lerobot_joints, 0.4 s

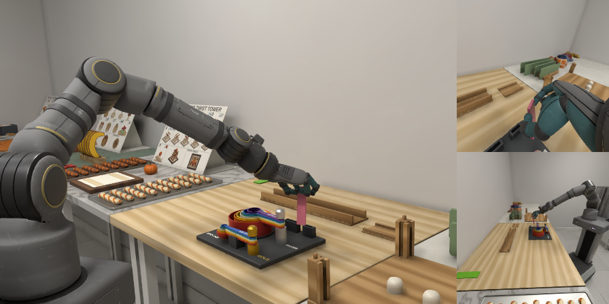R joints -12 53 -46 89 -11 10 110, 593 -289 125, 59 -9 -80, -10 -99 3, 10, tips 15 23 91, 15 53 92, 5 37 53. Torso joints 596. Base. Camera -445 -569 444, 90 40 -19, 40 -92 -6
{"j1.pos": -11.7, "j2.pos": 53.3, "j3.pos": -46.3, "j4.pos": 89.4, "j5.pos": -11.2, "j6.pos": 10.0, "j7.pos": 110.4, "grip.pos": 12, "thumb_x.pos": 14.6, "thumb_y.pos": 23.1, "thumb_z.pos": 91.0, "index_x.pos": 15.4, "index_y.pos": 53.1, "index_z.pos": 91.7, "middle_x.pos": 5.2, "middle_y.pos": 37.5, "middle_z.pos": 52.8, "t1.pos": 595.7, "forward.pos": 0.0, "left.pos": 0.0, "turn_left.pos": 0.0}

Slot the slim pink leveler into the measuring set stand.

{"j1.pos": -18.8, "j2.pos": 74.1, "j3.pos": -59.7, "j4.pos": 71.9, "j5.pos": -4.2, "j6.pos": 29.0, "j7.pos": 141.0, "grip.pos": 0, "thumb_x.pos": 15.4, "thumb_y.pos": 30.5, "thumb_z.pos": 88.5, "index_x.pos": 15.8, "index_y.pos": 45.4, "index_z.pos": 88.1, "middle_x.pos": 5.2, "middle_y.pos": 37.5, "middle_z.pos": 52.7, "t1.pos": 595.7, "forward.pos": -0.1, "left.pos": 0.1, "turn_left.pos": 0.0}
